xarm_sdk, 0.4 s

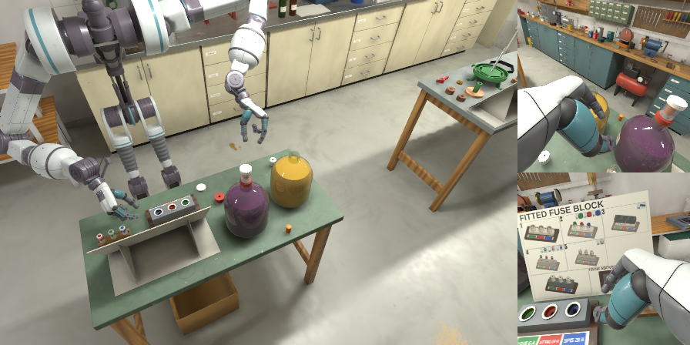R 530 -119 109, 18 61 -77, 96 -29 0, 17, tips 22 31 152, 23 83 154, 8 54 92. L 540 422 305, 53 -41 -75, -62 -78 0, 23, tips 21 -27 154, 22 -88 155, 8 -54 93. Base. Camera 1442 -16 1185, -60 31 -74, 45 89 1
right.set_servo_cartesian([530.3, -119.4, 109.2, -179.8, -39.6, 73.3])
right.set_gripper_position(120)
right.move_thumb(21.9, 31.3, 152.5)
right.move_index(22.9, 83.0, 153.8)
right.move_middle(8.4, 54.0, 91.7)
left.set_servo_cartesian([539.8, 422.2, 305.5, -179.6, -41.8, -38.5])
left.set_gripper_position(168)
left.move_thumb(21.1, -27.4, 153.5)
left.move_index(22.3, -88.1, 155.0)
left.move_middle(8.1, -54.4, 92.9)
base.move(0.0, 0.0, 0.0)

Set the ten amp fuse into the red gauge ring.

right.set_servo_cartesian([522.5, -225.4, 114.7, -180.5, -40.0, 60.2])
right.set_gripper_position(154)
right.move_thumb(21.6, 28.7, 153.1)
right.move_index(21.9, 88.0, 154.8)
right.move_middle(8.4, 54.0, 92.7)
left.set_servo_cartesian([540.2, 422.3, 305.0, -179.6, -41.7, -38.5])
left.set_gripper_position(169)
left.move_thumb(21.0, -27.6, 153.5)
left.move_index(22.3, -88.4, 155.0)
left.move_middle(8.0, -54.5, 93.1)
base.move(0.1, -0.2, 0.0)
